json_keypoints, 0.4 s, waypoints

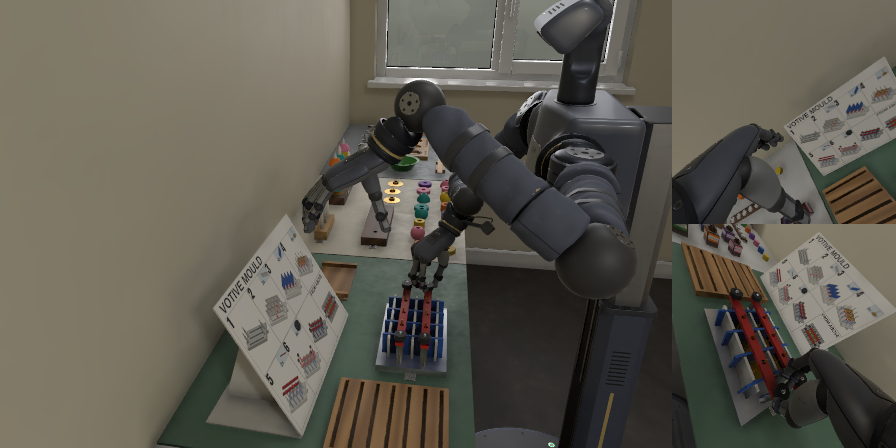R 315 -12 90, 0 0 -100, 81 58 0, 16, tips 15 33 124, 23 64 125, 5 64 125, -10 43 56, -22 42 51. L 450 400 426, 0 0 -100, -100 0 0, 96, tips 15 12 123, 21 -106 124, 4 -106 125, -13 -107 122, -28 -104 102. Base. Camera 319 1250 813, 16 -90 -41, -98 -17 -1
{"right": {"points": [314.9, -11.6, 210.1, 300.8, -22.1, 90.1, 330.1, -1.1, 90.2], "thumb": [15.4, 32.6, 123.9], "index": [23.2, 63.5, 125.4], "middle": [4.7, 63.8, 124.8], "ring": [-9.8, 42.8, 55.6], "little": [-22.0, 41.7, 50.7]}, "left": {"points": [450.5, 399.8, 546.1, 392.4, 399.7, 426.2, 508.4, 399.7, 426.1], "thumb": [15.1, 12.0, 123.1], "index": [21.1, -105.7, 124.2], "middle": [4.0, -106.2, 125.3], "ring": [-12.5, -106.9, 121.5], "little": [-28.1, -104.4, 102.2]}, "base": [0.0, 0.0, 0.000]}

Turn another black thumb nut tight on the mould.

{"right": {"points": [314.3, -10.1, 210.1, 305.1, -16.3, 90.2, 323.4, -5.9, 90.1], "thumb": [20.7, 65.6, 108.9], "index": [20.4, 43.5, 117.3], "middle": [5.6, 46.4, 116.6], "ring": [-10.0, 42.6, 55.7], "little": [-21.7, 41.7, 50.8]}, "left": {"points": [449.2, 399.6, 546.6, 391.1, 399.6, 426.7, 507.1, 399.5, 426.6]}, "base": [-0.1, 0.0, 0.001]}
